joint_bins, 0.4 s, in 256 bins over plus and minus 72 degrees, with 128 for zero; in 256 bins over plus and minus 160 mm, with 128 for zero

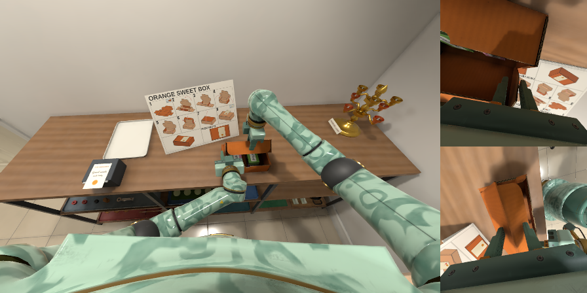R joints 50 15 -49 82 92 -133 -1, 494 -115 160, 0 0 -100, -100 -8 0, 39. L joints 17 -2 -60 80 -33 -81 106, 476 -12 102, 92 13 -37, -14 99 -2, 24. Torso joints 430. Base. Head 2 54. Camera 111 2 658, 59 2 -81, 3 -100 0

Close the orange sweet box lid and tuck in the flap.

128 128 128 128 128 128 128 86 119 140 125 149 129 126 124 56 129 128 128 128 128 128
